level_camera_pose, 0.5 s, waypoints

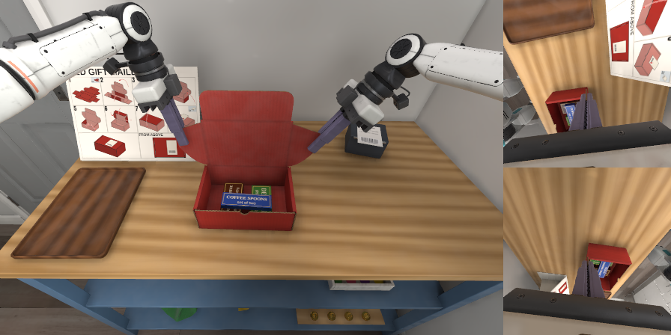R 161 361 454, -52 85 2, -4 0 -100, 2. L -177 347 466, 17 98 -1, 3 0 100, 3. Base. Head 0 44. Camera 1371, 0 69 72, 100 0 0
R540590364448585502496500400002 L456587366517598499503500600003 B500500500 E500500

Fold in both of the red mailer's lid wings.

R539590360449585514473500404000 L456587363517598504480500598000
